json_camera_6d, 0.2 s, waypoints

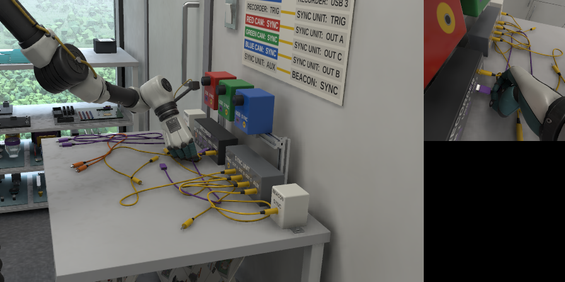R -45 51 1408, 38 78 50, 21 45 -87, 0, tips 16 37 107, 19 52 108, 7 45 63, -10 43 56, -22 42 51. Base. Camera 494, 3 -95 -31
{"arm": {"position": [-0.045, 0.051, 1.408], "rotation": [0.902, -0.432, -0.012, 0.206, 0.454, -0.867], "gripper": 0.000, "thumb": [0.016, 0.037, 0.107], "index": [0.019, 0.052, 0.108], "middle": [0.007, 0.045, 0.063], "ring": [-0.010, 0.043, 0.056], "little": [-0.022, 0.042, 0.051]}, "base": [0.000, 0.000, 0.000]}

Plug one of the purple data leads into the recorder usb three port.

{"arm": {"position": [-0.044, 0.043, 1.408], "rotation": [0.900, -0.435, -0.010, 0.211, 0.456, -0.865], "gripper": 0.000, "thumb": [0.020, 0.053, 0.098], "index": [0.022, 0.040, 0.100], "middle": [0.007, 0.045, 0.063], "ring": [-0.010, 0.043, 0.055], "little": [-0.022, 0.042, 0.051]}, "base": [0.000, 0.000, 0.000]}
